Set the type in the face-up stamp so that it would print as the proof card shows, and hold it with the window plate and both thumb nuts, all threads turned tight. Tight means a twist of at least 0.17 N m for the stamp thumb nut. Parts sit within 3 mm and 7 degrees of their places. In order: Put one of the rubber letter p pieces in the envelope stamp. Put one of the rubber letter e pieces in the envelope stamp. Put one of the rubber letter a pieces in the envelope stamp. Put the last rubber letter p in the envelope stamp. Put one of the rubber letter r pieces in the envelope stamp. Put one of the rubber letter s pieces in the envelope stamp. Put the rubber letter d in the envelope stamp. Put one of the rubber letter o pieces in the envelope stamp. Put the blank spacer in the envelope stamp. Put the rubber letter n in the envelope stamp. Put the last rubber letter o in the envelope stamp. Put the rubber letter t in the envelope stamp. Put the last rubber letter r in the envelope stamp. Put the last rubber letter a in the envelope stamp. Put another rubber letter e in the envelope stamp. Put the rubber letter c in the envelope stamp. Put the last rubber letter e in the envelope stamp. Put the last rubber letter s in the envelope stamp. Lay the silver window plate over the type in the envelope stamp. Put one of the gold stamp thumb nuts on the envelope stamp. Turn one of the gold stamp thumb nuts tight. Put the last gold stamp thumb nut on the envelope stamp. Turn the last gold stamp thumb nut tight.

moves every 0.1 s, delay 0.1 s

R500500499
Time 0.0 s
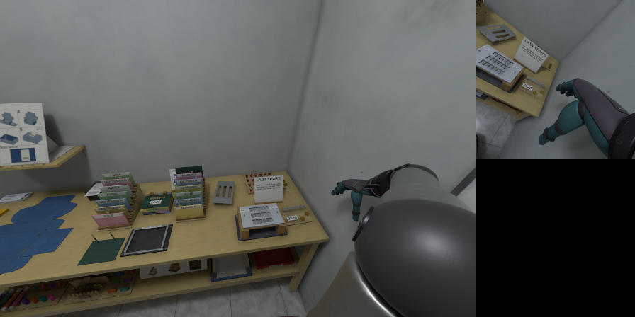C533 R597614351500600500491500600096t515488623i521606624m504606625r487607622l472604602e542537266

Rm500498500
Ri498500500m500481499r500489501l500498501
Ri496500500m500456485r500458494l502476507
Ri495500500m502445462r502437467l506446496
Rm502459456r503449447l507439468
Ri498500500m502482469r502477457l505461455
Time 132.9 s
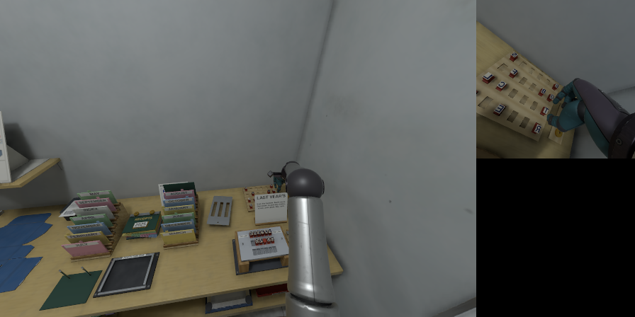C533 R559676432501600491483509598013t515527624i515567625m506543574r490540566l479539560e548582335

R503528502
R501516500
hold
hold
hold
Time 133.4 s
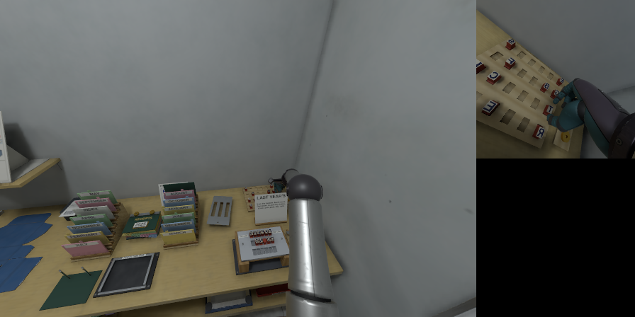C533 R561685433501600491483509598013t515527624i515567625m506543574r490540566l479539560e550586337

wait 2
R500504499
R500508499
R500511499
R500511499t500505500i500496500
R500508499
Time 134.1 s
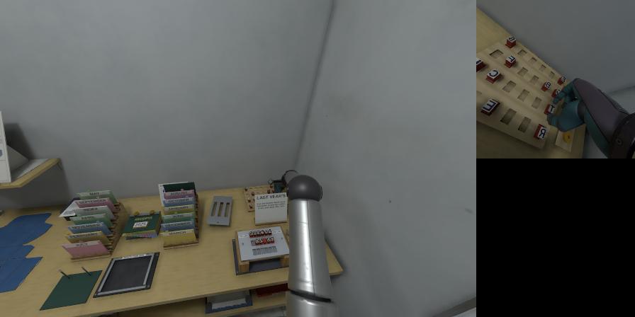C533 R561687433501600491483509598013t515527624i515567625m506543574r490540566l479539560e550588337

R500506499t500505500i500495500
Rt500501500i500498500
Rt501506498i501494498m500500499r500500499l500500499
Rt502511497i502489497m500500497r500500497l500500497
Rt501514496i502487496l501500497
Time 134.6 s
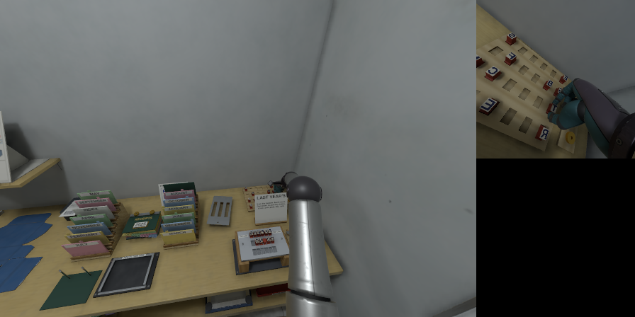C533 R561689433501600492483509598005t515533624i516562625m506543573r490540565l479539559e551589338

Rm500500497r500500497
Ri502487496m500500497r500500497l501501498
Rm500500497l500500498
Rm500500497r500500497l500500498
R500493499i502488496m500500497r500500497l500500498
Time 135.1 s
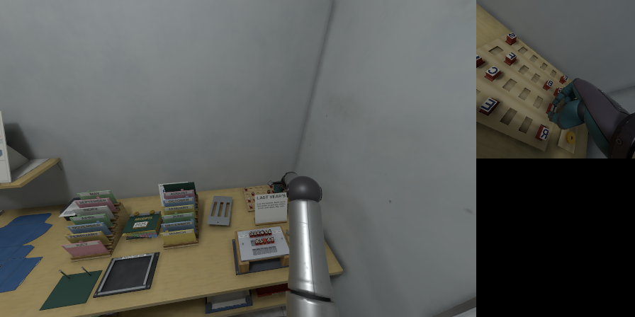C533 R561689433501600492483509598004t515533624i516561625m506544569r491540561l479540555e551589338

R500481499
R498467498t501512496i501489496m500500497r499501498l500501498
R495454494t502511496m500500497l500501498
R490446488i501489497
R484441480t502512496i502488496m500501498r500501499l500501499
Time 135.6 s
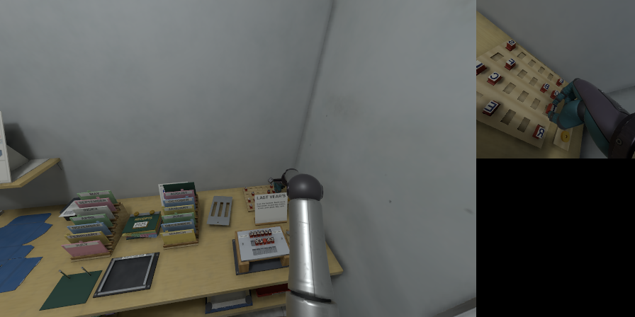C533 R560680432501600492483508598004t515533624i515562625m506544564r490541557l479541552e549581334

R479439474l500501499e478452471
R475438469i502487496r500501499e476452466
R473440465r500501499e475453462
R471443462r500502499
R470448457
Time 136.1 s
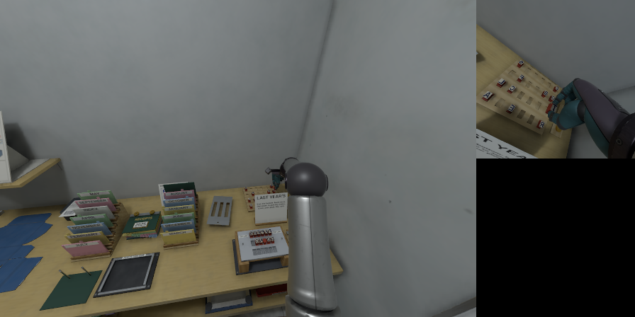C533 R552657422501600492483508598005t515534624i515562625m506545563r490542556l478542551e541562321

R469454451
R468463445
R467473440
R467483437
R468493435499501500500
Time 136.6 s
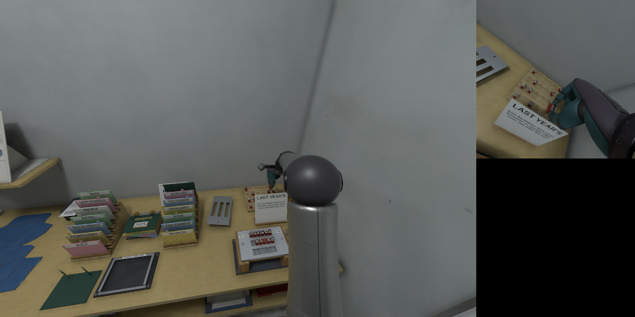C533 R540642403501600492483508598004t515534624i515562625m506545563r490543556l478542551e534547300

R469501434
R470508433
R471515433
R473521434
R475527436
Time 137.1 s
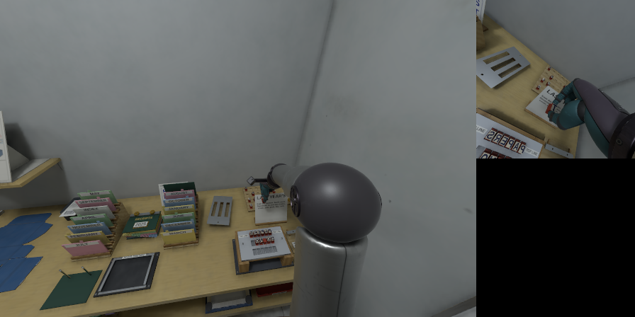C533 R528643378502600492484508598004t515534624i515562625m506545563r490543556l478542551e532540281

R476532437500501500500
R477535439
R478537440
R482536450
R487534464
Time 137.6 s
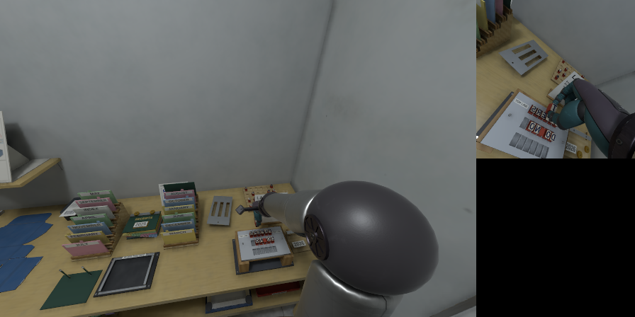C533 R520656355502600492485508599004t515534624i515562625m506545563r490543556l478542551e532538272

R493527479
R497518490
hold
hold
R501500499
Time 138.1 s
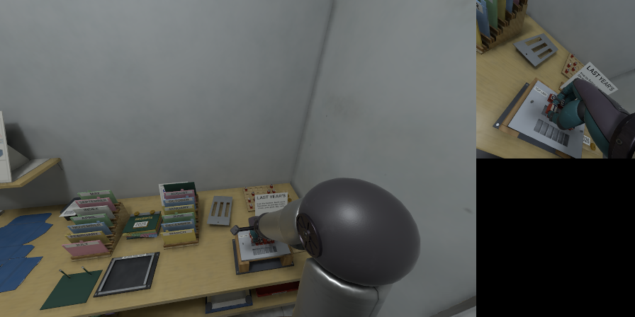C533 R517665347502600492485509599004t515534624i515562625m506545563r490543556l478542551e531538275

hold
hold
hold
R501505498503499501500t500512497
R501508497506499501500
R502511497506499501500e516502515
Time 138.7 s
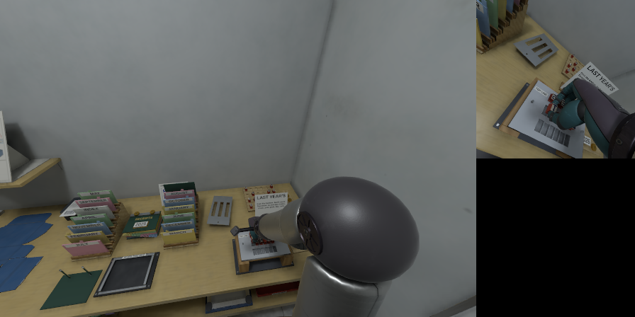C533 R517666347501600494485506599005t515534624i515562625m506545563r490543556l478542551e532539276

R501510498504499501500e513502515
R501509499t501510497i502488496e510502514
R501508499t501509497i502490497
R501507499t501508498i501491497
R501506499t501507498
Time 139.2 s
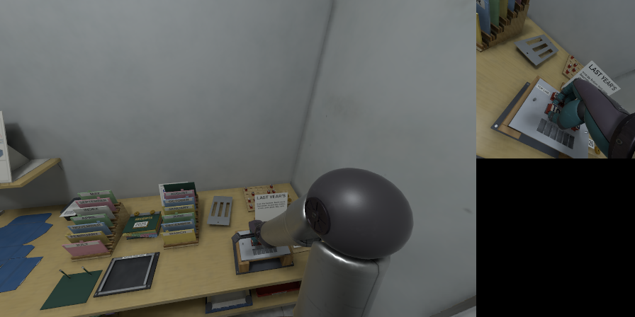C533 R517670347500600497484503599005t514533624i516562625m506545563r490543556l478542551e536540281

R501505500t501508498i501491497
R500505500
Rt501510497i502490497
R500502499i502489497
Rt501511497
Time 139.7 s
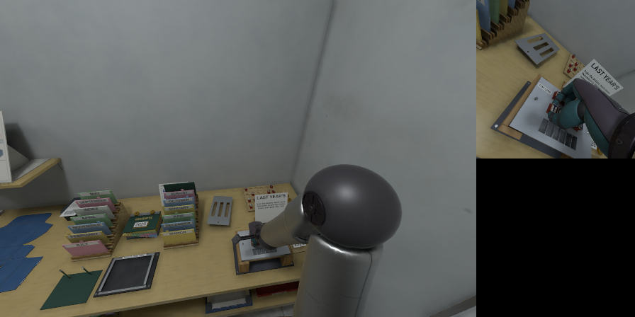C533 R517671347500600497484503599005t515533624i516561625m506545563r490543556l478542551e536540284

R501500499
hold
Rt501509498i501490497
Rt501508498
Rt501507498i501491497
